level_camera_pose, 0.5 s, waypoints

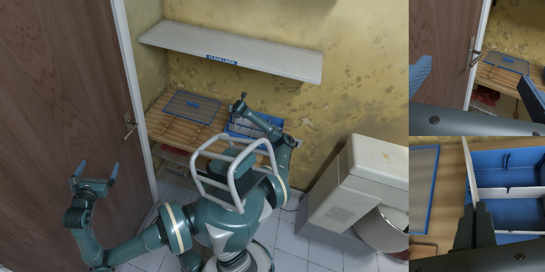R 241 911 1070, 9 73 68, 99 1 -14, 2. L -346 723 514, 2 7 100, 100 5 -2, 110. Base. Camera 1066, 4 73 69, 100 -5 0
R560728517509573568599501486002 L414681378502507600600505498110 B500500500

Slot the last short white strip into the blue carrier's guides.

R573732520523573564594500466000
